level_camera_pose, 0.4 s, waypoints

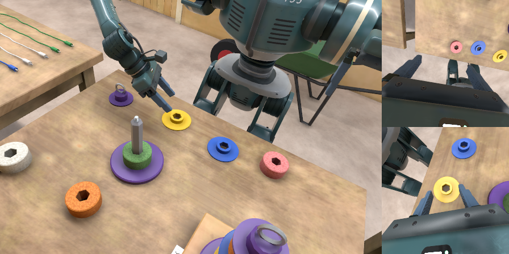R 1 485 581, 67 74 -4, -7 0 -100, 63. L 372 264 375, 0 100 0, -86 0 50, 110. Base. Camera 567, 10 71 70, 99 -14 0
R500621395567574496493500400063 L593566344500600500414500550110 B500500500

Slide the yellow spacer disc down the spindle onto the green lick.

R507635396567574496493501400063
